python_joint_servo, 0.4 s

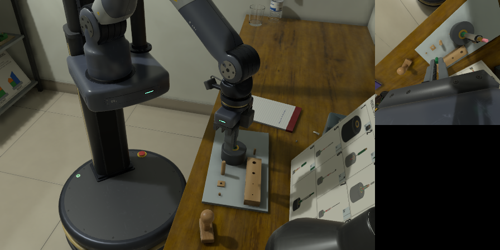R joints -17 48 77 0 55 -11, 549 151 144, 0 0 -100, -48 88 0, 8. Torso joints 513. Base. Camera 1078 -259 716, -69 38 -61, 47 88 1
arm.servo_j([-0.299, 0.839, 1.336, 0.000, 0.961, -0.199])
arm.gripper.move(0.008)
torso.move(0.513)
base.move(0.000, 0.000, 0.000)

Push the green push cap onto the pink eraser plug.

arm.servo_j([-0.426, 0.718, 1.405, 0.001, 1.014, -0.342])
arm.gripper.move(0.000)
